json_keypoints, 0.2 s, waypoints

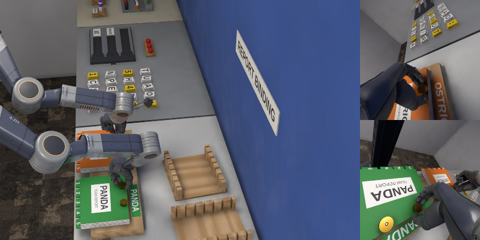R 511 -104 930, 0 0 -100, -65 76 0, 29, tips 15 25 124, 24 69 126, 7 69 126, -10 40 66, -22 39 60. L 509 157 930, 0 0 -100, 35 -94 0, 28, tips 15 -25 124, 24 -69 125, 6 -69 125, -10 -40 66, -22 -39 60. Base. Camera 520 -1451 2135, 11 81 -58, 99 -14 0
{"right": {"points": [511.2, -103.3, 1050.2, 527.3, -122.3, 930.2, 495.4, -85.0, 930.1], "thumb": [14.9, 25.1, 124.2], "index": [23.7, 69.0, 125.6], "middle": [6.7, 69.4, 125.6], "ring": [-9.8, 40.2, 65.7], "little": [-21.6, 38.9, 59.8]}, "left": {"points": [509.1, 156.9, 1049.6, 517.1, 134.0, 929.6, 500.5, 179.3, 929.6], "thumb": [14.8, -25.4, 123.9], "index": [23.8, -68.7, 125.2], "middle": [6.0, -68.7, 124.7], "ring": [-10.1, -39.9, 66.2], "little": [-21.7, -38.9, 59.6]}, "base": [0.0, 0.0, 0.000]}

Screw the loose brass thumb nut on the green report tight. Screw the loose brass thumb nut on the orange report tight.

{"right": {"points": [510.6, -103.8, 1050.4, 525.4, -121.4, 930.5, 496.1, -87.0, 930.3], "thumb": [14.9, 28.1, 124.2], "index": [23.7, 65.0, 125.6], "middle": [6.7, 65.4, 125.6], "ring": [-9.8, 40.3, 65.3], "little": [-21.3, 38.9, 59.9]}, "left": {"points": [508.8, 157.1, 1049.6, 516.5, 135.2, 929.6, 500.7, 178.4, 929.5], "thumb": [14.8, -27.4, 123.9], "index": [23.8, -65.7, 125.2], "middle": [6.0, -66.7, 124.7], "ring": [-10.2, -39.9, 66.4], "little": [-21.0, -39.0, 58.9]}, "base": [0.3, -0.3, 0.000]}
